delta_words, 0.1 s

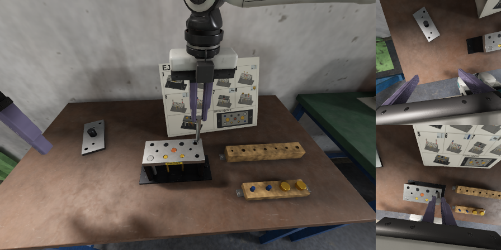R 30 270 308, 1 100 0, 100 -1 7, 17. L -374 258 193, 0 100 0, 100 0 0, 128. Base. Camera 507, 0 71 71, 100 0 0

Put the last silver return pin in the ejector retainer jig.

R left 6 down 8 tipaway 0 close 17 L up 1 B500500500
